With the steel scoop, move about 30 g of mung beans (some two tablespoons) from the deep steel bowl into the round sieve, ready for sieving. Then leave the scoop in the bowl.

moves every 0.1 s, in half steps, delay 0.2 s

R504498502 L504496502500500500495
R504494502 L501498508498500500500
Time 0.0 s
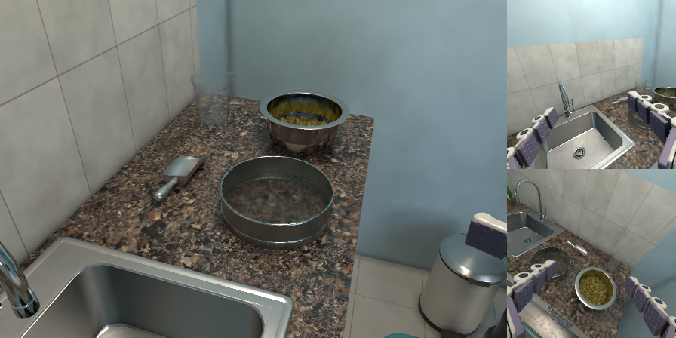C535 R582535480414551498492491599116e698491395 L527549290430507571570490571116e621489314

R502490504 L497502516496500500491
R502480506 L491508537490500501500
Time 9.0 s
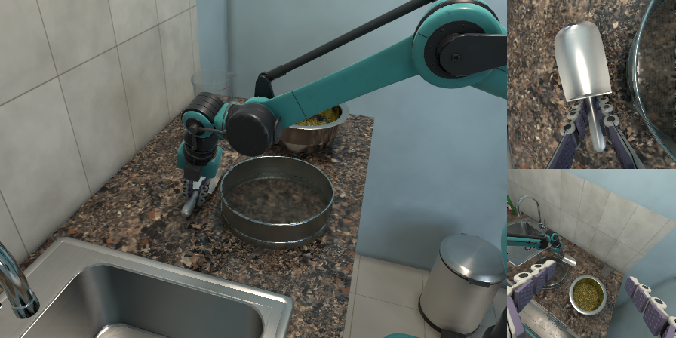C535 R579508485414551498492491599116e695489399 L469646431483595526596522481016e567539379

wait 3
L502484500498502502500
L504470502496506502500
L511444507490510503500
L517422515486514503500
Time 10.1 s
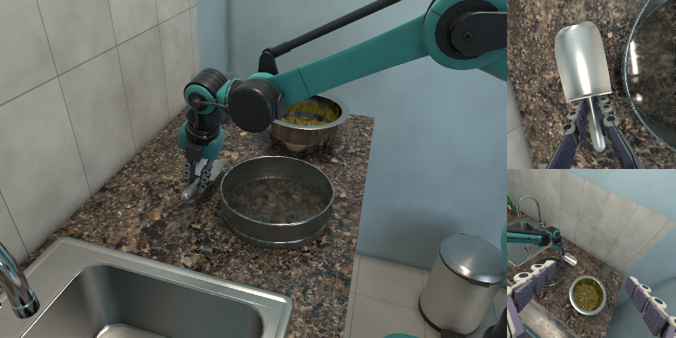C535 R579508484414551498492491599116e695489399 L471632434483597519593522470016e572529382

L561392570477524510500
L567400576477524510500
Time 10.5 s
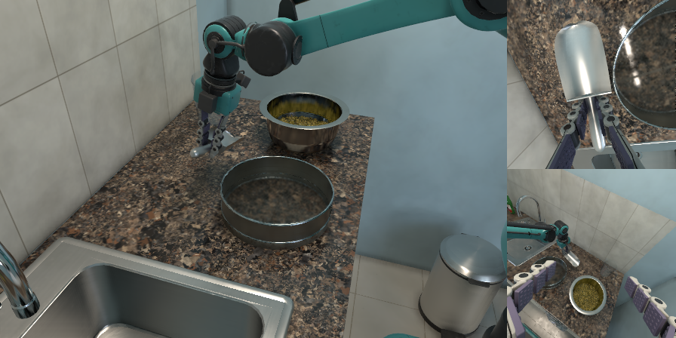C535 R579508485414551498492491599116e695489399 L480614444481598508586521454016e581520387

L578420589479524513500
L581426593479524513500
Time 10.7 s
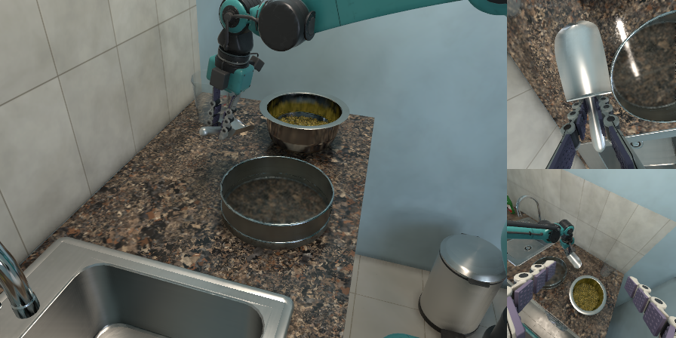C535 R579508485414551498492491599116e695489399 L486607451478597503582520446016e586517391

L583432595479526513500
L585438596481526515500
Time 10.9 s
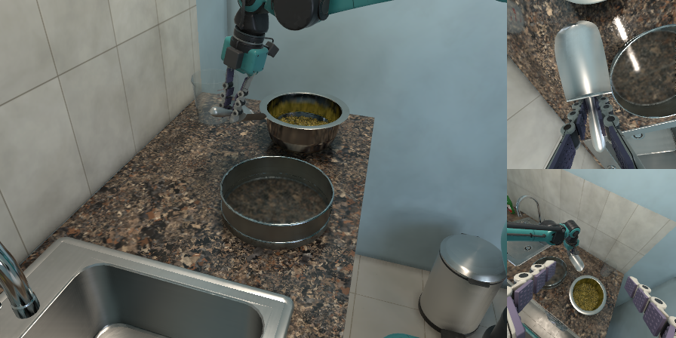C535 R579508485414551498492491599116e695488399 L492600458474597499577520440016e590515394

L585446596479528517500
L583454595479530519500
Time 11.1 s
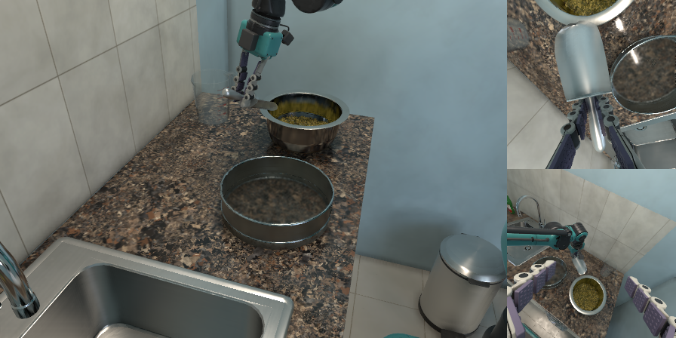C535 R579508485414551498492491599116e695488399 L499595466470595495572519433016e595514398

L578466589477532522500
L570478579478532524500
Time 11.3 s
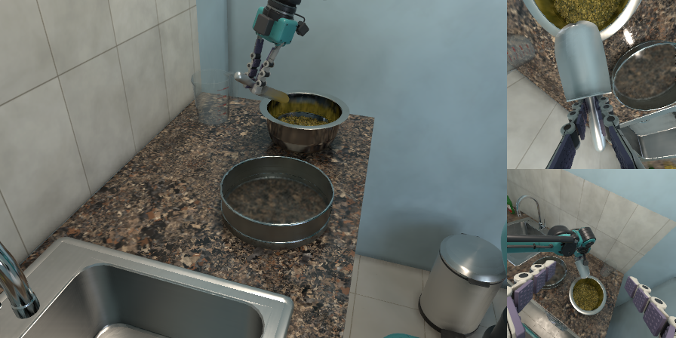C535 R579508485414551498492491599116e695488399 L506591475465593492565518426016e599514402

L556492562480530523500
L543500545483526521500
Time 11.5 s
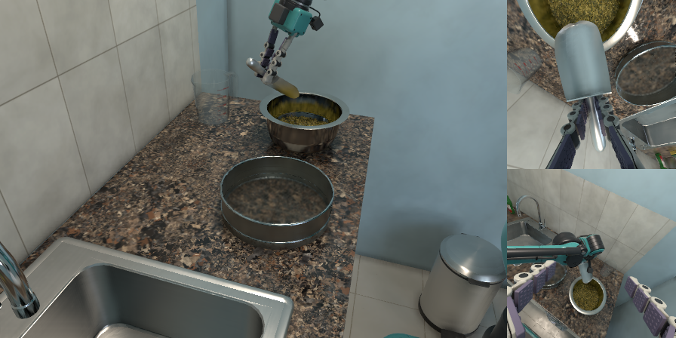C535 R579508485414551498492491599116e695488399 L512588482458590489557516419016e603514405

L528504528489520515500
L517504515493514511500
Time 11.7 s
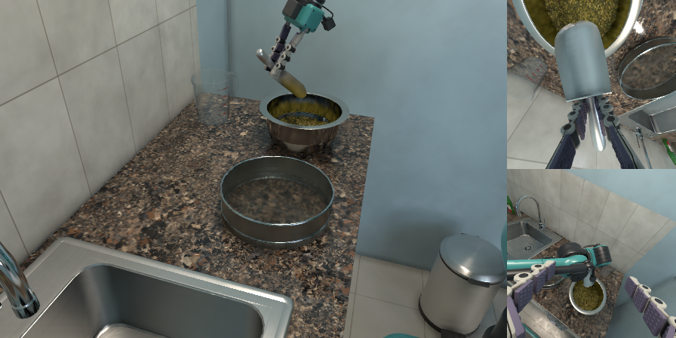C535 R579508485414551498492491599116e695488399 L516588488451586487549515414016e606515408

L508502505496508506500
hold
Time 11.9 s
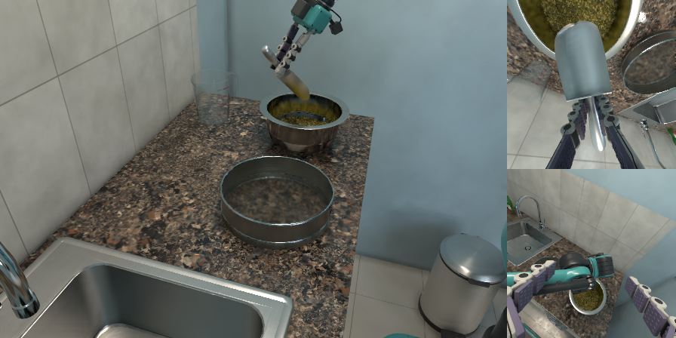C535 R579508485414551498492491599116e696489399 L519589490447584487543514411016e608515409

hold
hold
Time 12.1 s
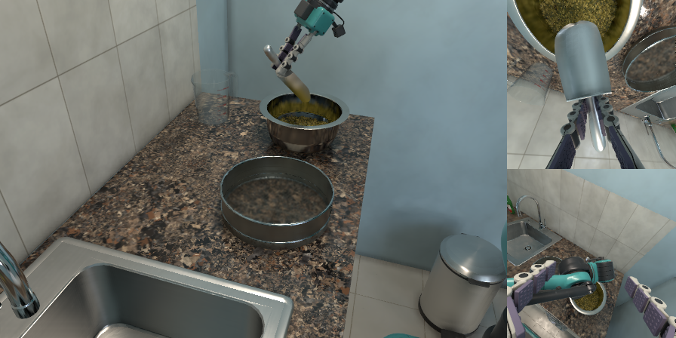C535 R579508485414551498492491599116e695489399 L519589491445583488541514410016e608515409

hold
hold
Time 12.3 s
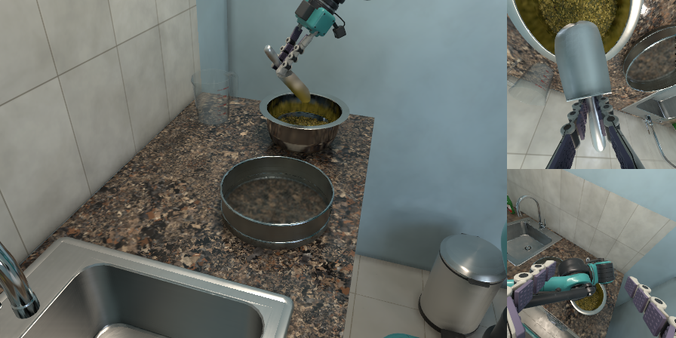C535 R579508485414551498492491599116e695488399 L519589491445583488540514410016e608515409

hold
L502496494
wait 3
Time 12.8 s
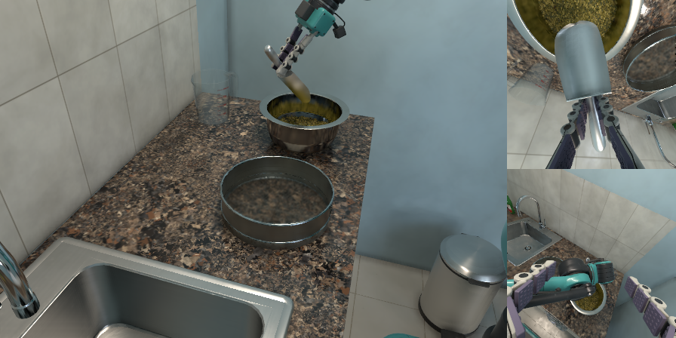C535 R579508485414551498492491599116e695488399 L519589491445583488541514410016e608514409

hold
L502510498496498502500
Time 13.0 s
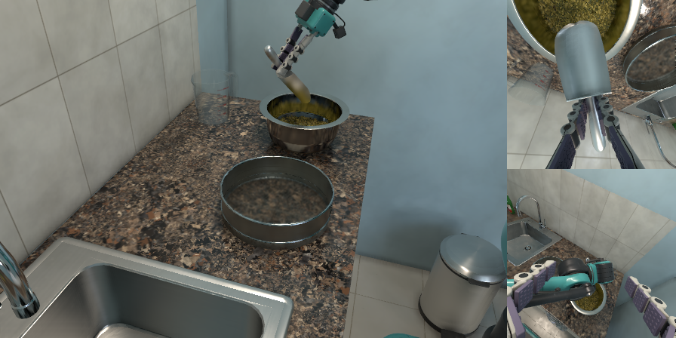C535 R579508485414551498492491599116e695488399 L519589491445583488541514410016e608514409

L504526500492496505500
L508556501486492507500
L510580503483490509500
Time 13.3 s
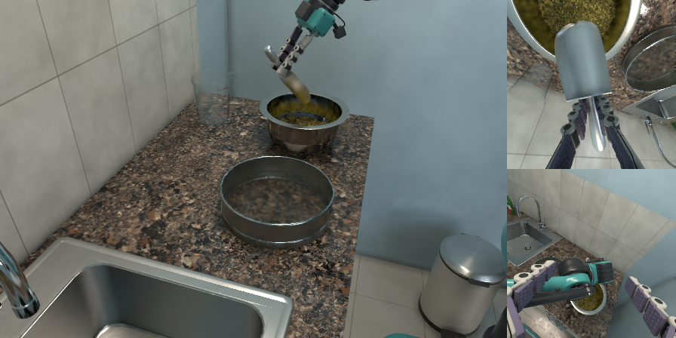C535 R579508485414551498492491599116e695488399 L519590491445582487541513410016e608516410

L510596503479486511500
L510600505479486509500
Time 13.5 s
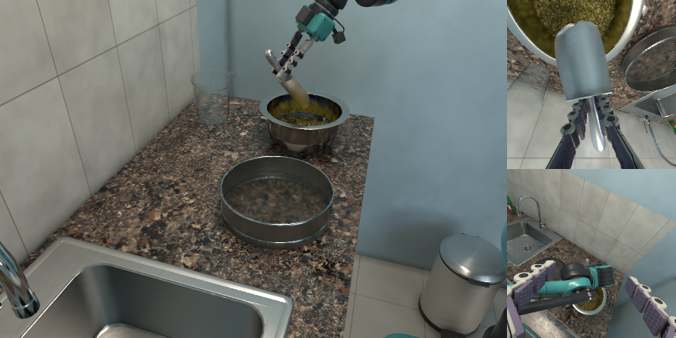C535 R579508485414551498492491599116e695488399 L520595491443580482543510410016e607521414

L510592503484486503500
L508580501492490495500
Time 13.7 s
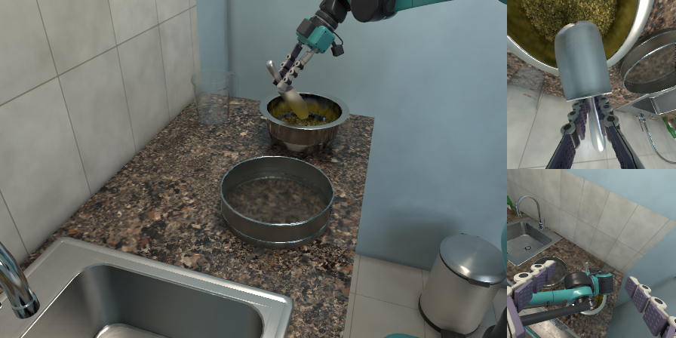C535 R579508485414551498492491599116e695488399 L520604492441577475546506411016e607529418

L508564499503494484500
L510552501514496473500
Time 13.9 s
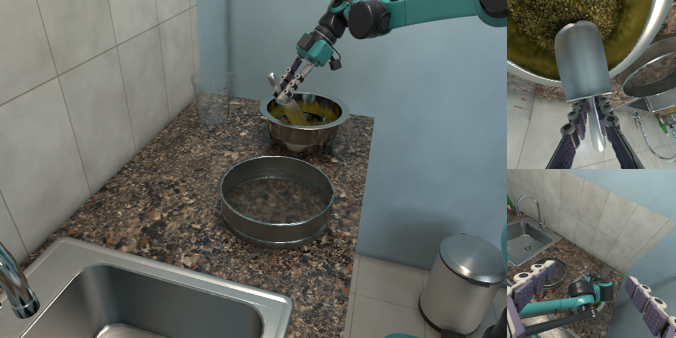C535 R579508485414551498492491599116e696489399 L521612492442575469549503413016e606537422

L514542505522498464500
L521536509525498460500
